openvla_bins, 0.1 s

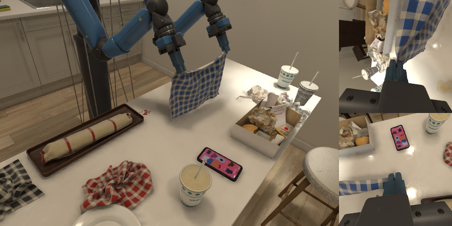R 41 -159 798, 37 91 20, -68 41 -60, 2. L 253 -287 986, 37 91 20, -64 9 76, 3. Base. Camera 1560, 9 -77 -63

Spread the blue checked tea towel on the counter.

123 129 134 129 127 129 10 123 128 134 129 127 129 10 128 128 128
